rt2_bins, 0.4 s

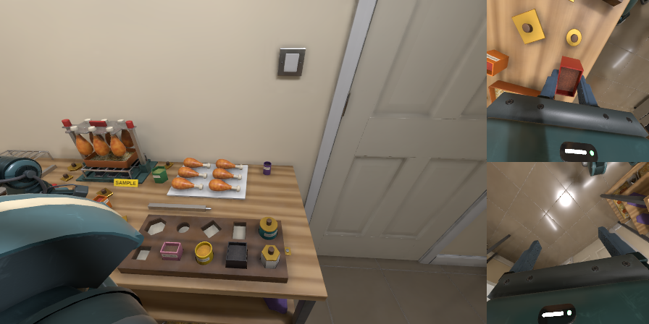R 330 -399 330, 0 0 -100, 0 100 0, 110. L 95 594 86, 0 0 -100, -79 -62 0, 35. Base. Head 34 34. Camera 102 50 525, 68 46 -57, 56 -83 0

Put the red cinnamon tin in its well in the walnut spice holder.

0 128 128 128 128 128 128 0 159 94 151 127 128 84 253 128 128 128 128 128
